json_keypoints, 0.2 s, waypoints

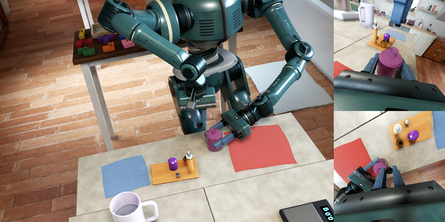R 469 -273 130, 0 0 -100, -38 -92 0, 19. L 466 -232 38, 3 -97 -26, -100 -3 0, 54. Base. Camera 1345 -633 904, -77 23 -60, 37 92 -13
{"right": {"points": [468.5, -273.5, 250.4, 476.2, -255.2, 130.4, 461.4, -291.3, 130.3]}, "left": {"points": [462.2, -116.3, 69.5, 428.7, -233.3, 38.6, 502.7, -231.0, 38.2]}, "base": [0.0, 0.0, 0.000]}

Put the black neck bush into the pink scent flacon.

{"right": {"points": [467.8, -232.7, 245.9, 470.8, -222.3, 125.9, 465.5, -241.6, 125.8]}, "left": {"points": [462.1, -116.1, 69.5, 433.6, -232.9, 38.4, 497.6, -231.0, 38.2]}, "base": [0.0, 0.3, 0.000]}
